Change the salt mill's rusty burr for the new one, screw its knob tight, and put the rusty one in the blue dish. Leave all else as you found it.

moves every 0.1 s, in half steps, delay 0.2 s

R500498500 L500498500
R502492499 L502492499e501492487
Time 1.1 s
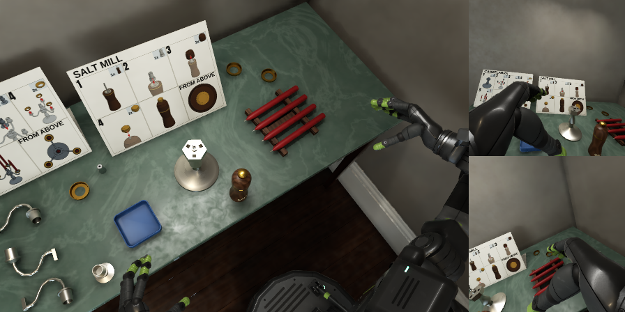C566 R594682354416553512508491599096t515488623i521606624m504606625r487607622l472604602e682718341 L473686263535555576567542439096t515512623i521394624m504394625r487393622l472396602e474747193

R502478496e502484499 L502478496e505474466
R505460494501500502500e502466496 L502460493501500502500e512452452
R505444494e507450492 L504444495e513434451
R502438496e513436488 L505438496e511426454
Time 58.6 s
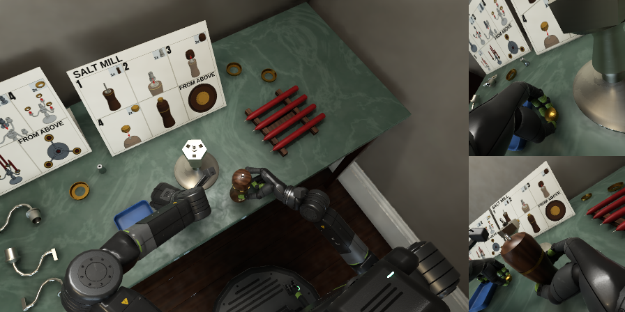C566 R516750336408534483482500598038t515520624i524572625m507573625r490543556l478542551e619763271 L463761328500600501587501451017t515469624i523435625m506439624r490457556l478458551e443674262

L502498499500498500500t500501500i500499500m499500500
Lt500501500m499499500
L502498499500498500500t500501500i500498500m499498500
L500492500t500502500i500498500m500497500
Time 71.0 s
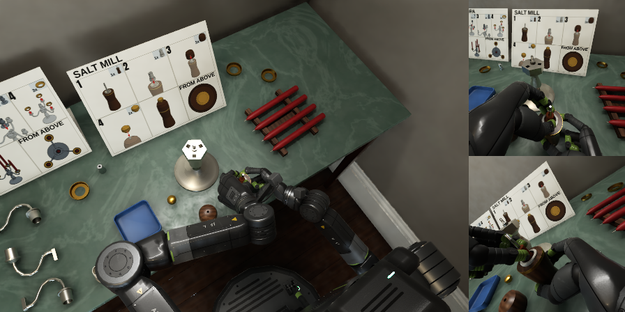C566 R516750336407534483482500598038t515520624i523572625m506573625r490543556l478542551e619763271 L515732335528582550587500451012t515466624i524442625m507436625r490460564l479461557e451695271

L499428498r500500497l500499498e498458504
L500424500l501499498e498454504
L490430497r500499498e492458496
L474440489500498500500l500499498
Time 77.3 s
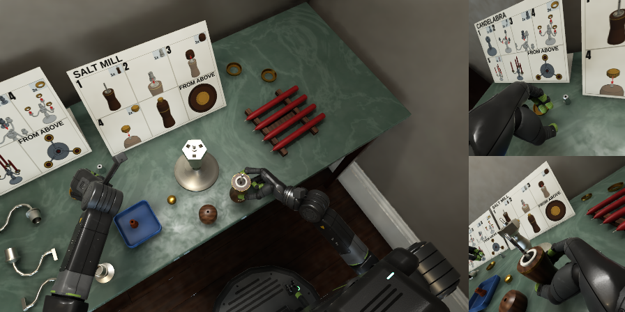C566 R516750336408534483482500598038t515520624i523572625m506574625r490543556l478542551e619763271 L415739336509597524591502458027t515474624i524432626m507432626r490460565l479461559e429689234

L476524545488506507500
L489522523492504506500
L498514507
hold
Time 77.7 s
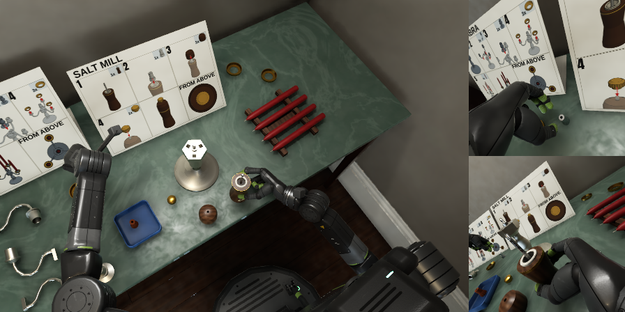C566 R516750336407534483482500598038t515520624i523572625m506573625r490543556l478542551e619763271 L408742349507599511587500451027t515474624i524432626m507432626r490460566l479461559e438689254

hold
L502498499500500500500
hold
hold
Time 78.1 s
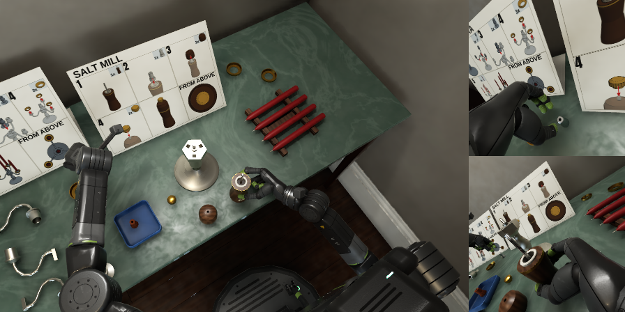C566 R516750337407534483482500598038t515520624i523572625m506574625r490543556l478542551e619763271 L407745351505599509587500451027t515474624i524432626m507432626r490460566l479461559e439690256

hold
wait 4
L502512499
L503528500
L505544504
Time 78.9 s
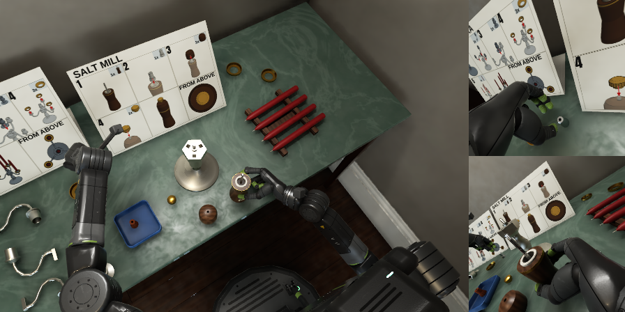C566 R516750337407534483482500598038t515520624i523572625m506574625r490543556l478542551e619763271 L406745351505599509587500451027t515474624i524432626m507432626r490460566l479461559e439690256

L504548505
L505542504
L504530502
hold
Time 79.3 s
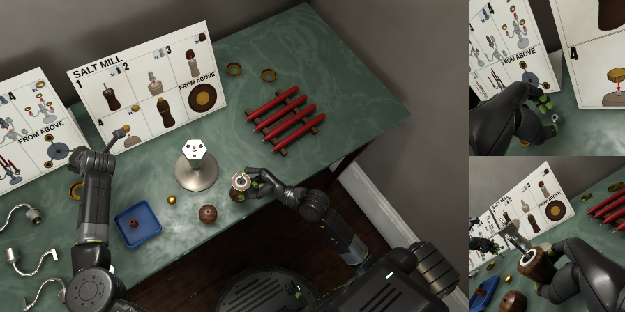C566 R516750337408534483482500598038t515520624i523572625m506574625r490543556l478542551e619763271 L407753352505599509587500450027t515474624i524432626m507432626r490460566l479461559e440694258

L502502499
hold
hold
hold
Lt500498500i500504500m500503500
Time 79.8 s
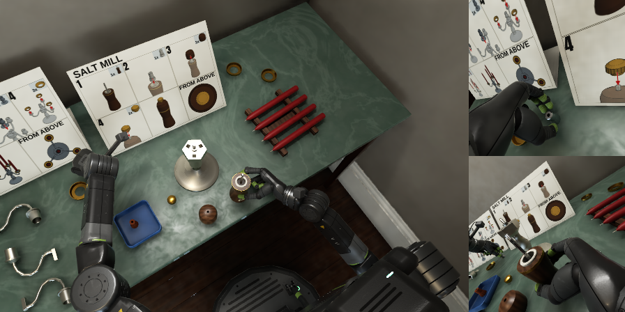C566 R516750337408534483482500598038t515520624i523572625m506574625r490543556l478542551e619763271 L407757352505599509587500450027t515474624i524432626m507432626r490460566l479461559e441696259

L502498499t500495500i500506500m500506500
Li500507500
Lt500496500i499507500m500506500
Lt500496500i499507500m500506500
Li500507499m500506499
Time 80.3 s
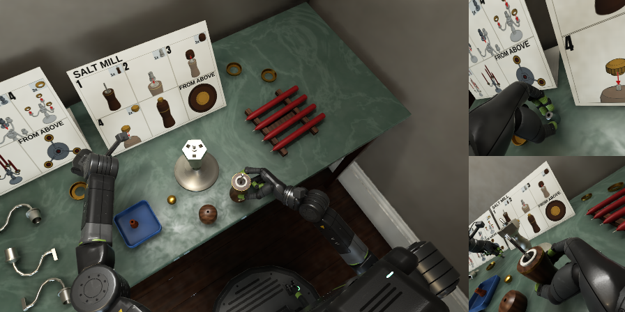C566 R516750337407534483482500598038t515520624i523572625m506574625r490543556l478542551e619763271 L407757352505599509587500451019t515471624i524437626m507437626r490460566l479461559e441696259

Lt499496500i500507499m500506499
Lt499501500i500501499m500505500
Lm500505501
Lt501495499i499503499m500500499
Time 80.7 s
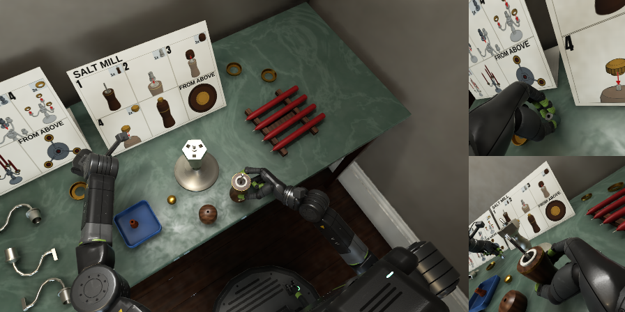C566 R516750337408534483482500598038t515520624i523572625m506574625r490543556l478542551e619763271 L407757352505599509587500451010t515468625i524444626m507443625r490460566l479461559e441696259

Lt501490498i499505499m499500498r500500498l500500498
Lt501491498r500500497
L502494499t501493498m500501499l500500497
L502482499m500502500r500500497
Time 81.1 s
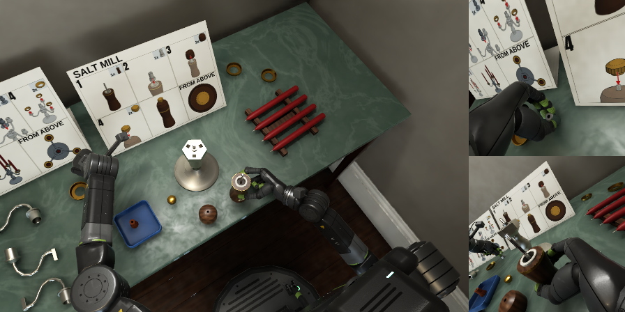C566 R516750337407534483482500598038t515520624i523572625m506574625r490543556l478542551e619763271 L407757352505599509587500451008t515467625i524444626m506444625r490460565l479461558e441696259

L502466499l500500498
L504448499
L509434498m500502499r499499498l500499498e490464490
L520416497e488456487
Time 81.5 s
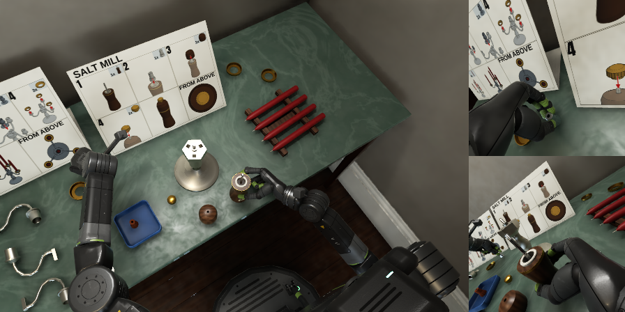C566 R516750337408534483482500598038t515520624i523572625m506574625r490543556l478542551e619763271 L407754352505599509587500451008t515467624i524444626m506444625r491460562l479461556e441695258

L534402495i499505498e488452487
L551400492m500502499r500499499e488454484
L564404490t501493498i499506498m500503498r500499499l501500499e491454487
L578414487500500500500t501492498r500499498e492460486
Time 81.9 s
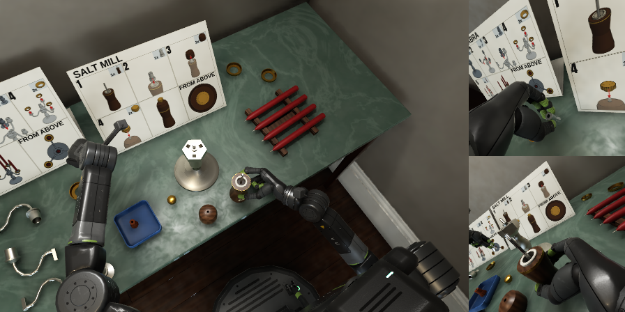C566 R516750337408534483482500598038t515520624i523572625m506574625r490543556l478542551e619763271 L412737352505599509587500451008t515467624i524444626m506445625r490459560l478459554e438687256

L587420486l500499498e497462492
L594428486m500502499e500466497
L598436485e504470502
L604446486e509472513
